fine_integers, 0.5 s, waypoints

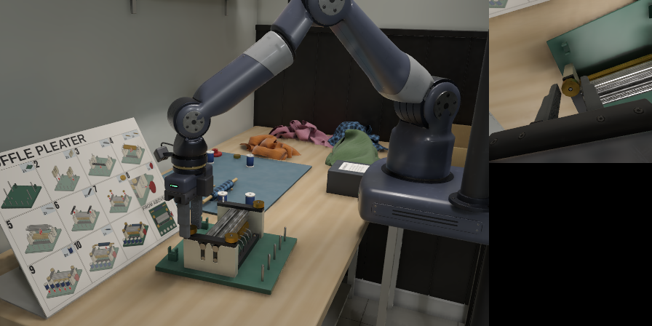R 448 405 104, 0 1 -100, 2 -100 -1, 34. Base. Camera 5 1119 510, 40 -87 -31, -91 -42 2
44792,40549,10403,-31355,-321,40,3422,0,0,0

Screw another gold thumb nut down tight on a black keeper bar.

44740,40541,10346,-25767,-17920,-13,3422,7,-14,1
